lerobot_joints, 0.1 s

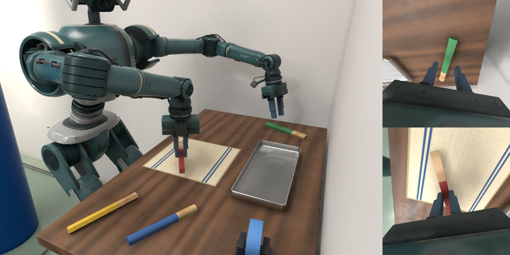R joints 96 27 -109 111 -91 74 -37, 389 -70 44, 0 -1 -100, 86 51 0, 15. L joints 88 50 -96 68 -86 66 -6, 606 357 68, 26 -12 -96, 40 92 0, 40. Torso joints 339. Base. Camera 757 -745 460, -41 82 -39, 90 44 0
{"right_j1.pos": 96.2, "right_j2.pos": 26.7, "right_j3.pos": -108.6, "right_j4.pos": 110.9, "right_j5.pos": -90.7, "right_j6.pos": 73.6, "right_j7.pos": -37.0, "right_grip.pos": 13, "left_j1.pos": 88.4, "left_j2.pos": 50.3, "left_j3.pos": -96.4, "left_j4.pos": 68.5, "left_j5.pos": -86.3, "left_j6.pos": 66.2, "left_j7.pos": -5.9, "left_grip.pos": 36, "t1.pos": 338.5, "forward.pos": 0.0, "left.pos": 0.0, "turn_left.pos": 0.0}

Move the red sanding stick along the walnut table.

{"right_j1.pos": 95.8, "right_j2.pos": 21.0, "right_j3.pos": -107.7, "right_j4.pos": 108.7, "right_j5.pos": -90.2, "right_j6.pos": 73.5, "right_j7.pos": -15.8, "right_grip.pos": 0, "left_j1.pos": 88.5, "left_j2.pos": 50.3, "left_j3.pos": -96.3, "left_j4.pos": 68.5, "left_j5.pos": -86.2, "left_j6.pos": 66.3, "left_j7.pos": -6.0, "left_grip.pos": 36, "t1.pos": 338.1, "forward.pos": -0.1, "left.pos": 0.1, "turn_left.pos": 0.0}
